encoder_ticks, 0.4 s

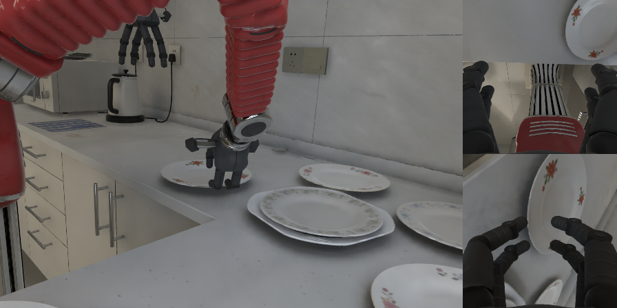R joints -25 120 3 125 -15 14 98, 464 -251 880, 37 63 -68, 34 59 73, 29, tips 19 -23 147, 18 22 146, -18 22 146, -18 -22 147. L joints 128 25 -93 94 -60 98 -19, 467 67 1111, 0 0 -100, 0 -100 0, 126, tips 18 74 147, 18 -74 147, -18 -74 147, -18 74 147. Torso joints 347. Camera -78 -808 1120, 70 67 -24, 70 -71 5
1764,3412,2084,3469,1883,2203,3162,29,19,-23,147,18,22,146,-18,22,146,-18,-22,147,3509,2328,990,3119,1361,3163,1831,126,18,74,147,18,-74,147,-18,-74,147,-18,74,147,347

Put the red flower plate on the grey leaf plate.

1706,3409,2117,3463,1888,2178,3144,29,19,-23,147,18,22,146,-18,22,146,-18,-23,147,3508,2327,990,3118,1361,3163,1830,126,18,74,147,18,-74,147,-18,-74,147,-18,74,147,347
